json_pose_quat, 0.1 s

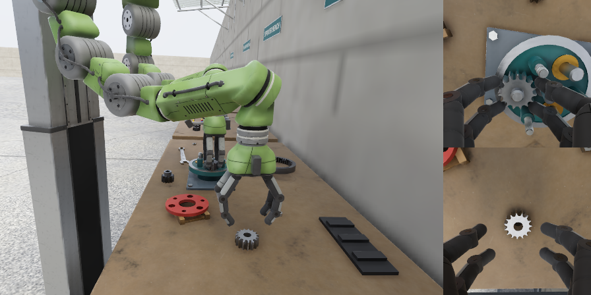R 589 -347 73, 2 -1 -100, 95 30 2, 67, tips 19 -45 147, 18 37 147, -18 38 147, -18 -38 147. L 442 -42 75, 0 0 -100, -37 93 0, 41, tips 19 29 146, 18 -28 146, -18 -23 147, -18 24 146. Base. Camera 628 -853 346, -19 95 -26, 98 21 5
{"right": {"position": [0.589, -0.347, 0.073], "rotation": [0.011, 0.591, 0.807, 0.004], "gripper": 0.067, "thumb": [0.019, -0.045, 0.147], "index": [0.018, 0.037, 0.147], "middle": [-0.018, 0.038, 0.147], "ring": [-0.018, -0.038, 0.147]}, "left": {"position": [0.442, -0.042, 0.075], "rotation": [0.001, -0.189, 0.982, 0.002], "gripper": 0.041, "thumb": [0.019, 0.029, 0.146], "index": [0.018, -0.028, 0.146], "middle": [-0.018, -0.023, 0.147], "ring": [-0.018, 0.024, 0.146]}, "base": [0.000, 0.000, 0.000]}

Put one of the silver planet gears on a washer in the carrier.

{"right": {"position": [0.593, -0.346, 0.065], "rotation": [0.002, 0.622, 0.783, -0.002], "gripper": 0.056, "thumb": [0.019, -0.037, 0.147], "index": [0.018, 0.035, 0.147], "middle": [-0.018, 0.034, 0.147], "ring": [-0.018, -0.034, 0.147]}, "left": {"position": [0.442, -0.041, 0.103], "thumb": [0.018, 0.028, 0.145], "index": [0.018, -0.029, 0.145]}}
